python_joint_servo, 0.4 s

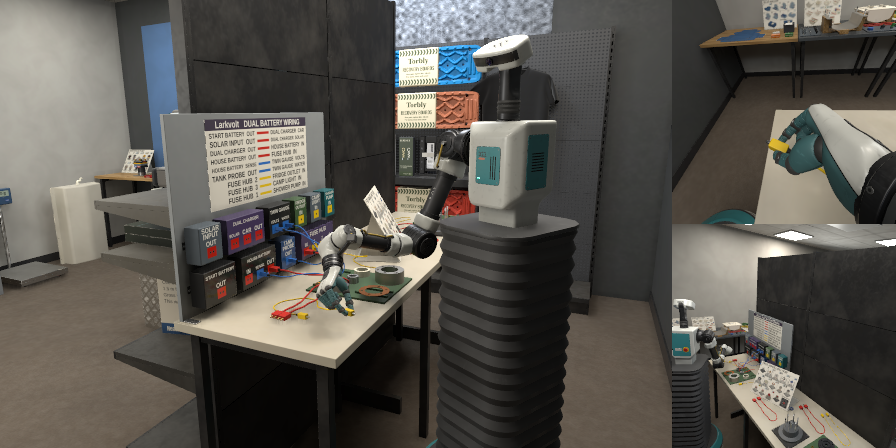R joints 14 10 94 53 -77 -1, 486 -127 919, -19 62 -76, 96 30 0, 5, tips 15 32 124, 16 58 125, 7 46 62, -10 43 56, -22 42 51. Torso joints 456. Base. Camera 1209 957 1453, -53 -82 -21, -84 54 -2
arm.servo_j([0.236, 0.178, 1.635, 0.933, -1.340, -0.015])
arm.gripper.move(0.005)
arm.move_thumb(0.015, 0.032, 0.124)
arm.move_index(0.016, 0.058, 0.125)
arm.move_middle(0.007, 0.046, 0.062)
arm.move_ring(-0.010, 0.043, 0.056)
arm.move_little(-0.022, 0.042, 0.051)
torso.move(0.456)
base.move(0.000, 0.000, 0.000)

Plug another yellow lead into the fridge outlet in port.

arm.servo_j([0.246, 0.116, 1.850, 0.849, -1.492, 0.153])
arm.gripper.move(0.000)
arm.move_thumb(0.017, 0.049, 0.119)
arm.move_index(0.019, 0.041, 0.118)
arm.move_middle(0.006, 0.045, 0.063)
arm.move_little(-0.021, 0.042, 0.051)
base.move(0.000, 0.000, 0.001)
